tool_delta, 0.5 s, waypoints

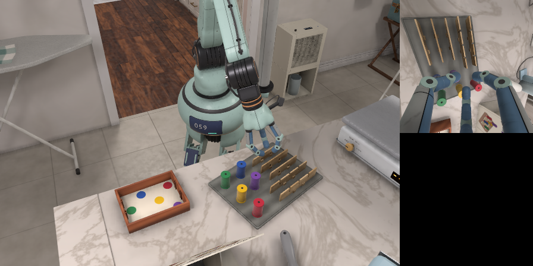R 189 715 753, 33 92 -19, -3 -20 -98, 26, tips 0 -21 147, 19 10 146, -19 10 146. Base. Camera 882, -1 65 76, 100 2 0

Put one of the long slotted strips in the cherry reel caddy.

R567476571522484441501t500500500i500500500m500500500 B500500500
